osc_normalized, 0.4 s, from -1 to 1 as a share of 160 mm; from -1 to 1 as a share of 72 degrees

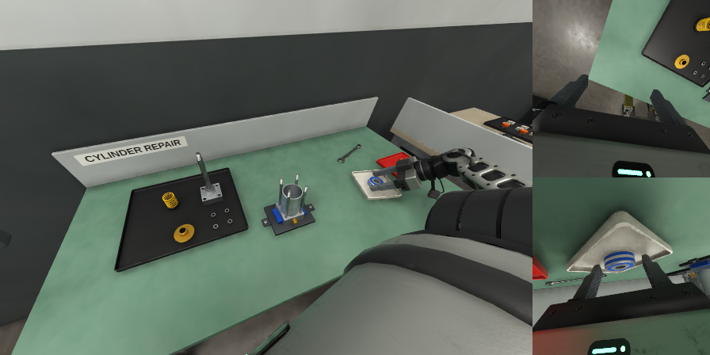R 265 -610 23, 63 33 -70, -46 89 0, 70. L 395 257 253, 0 0 -100, 0 -100 0, 110. Base. Head -33 45. Camera 108 -44 477, 59 -39 -71, -54 -84 0

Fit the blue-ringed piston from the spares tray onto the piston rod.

[0.003, 0.000, -0.003, -0.003, 0.001, 0.000, 0.45, 0.000, 0.000, 0.000, 0.000, 0.000, 0.000, -1.00, 0.000, 0.000, 0.000, 0.000, 0.000]
